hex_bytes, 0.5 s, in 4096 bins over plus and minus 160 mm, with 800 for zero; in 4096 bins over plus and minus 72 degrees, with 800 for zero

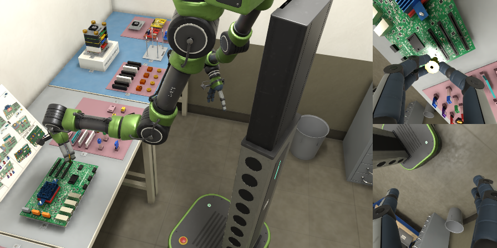R 191 1200 1394, 11 95 -30, -43 31 85, 126, tips 0 -75 146, 12 74 147, -12 74 147. L -443 1038 880, 10 99 -13, -58 16 80, 13, tips 0 13 144, 12 -16 146, -12 -18 146. Base. Camera 2000, 1 70 72, 100 -2 0

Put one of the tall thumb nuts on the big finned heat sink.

800800800800800800000800800800800800800800800800E154DD7D780075F422FFF800800800800800800800800800800800800
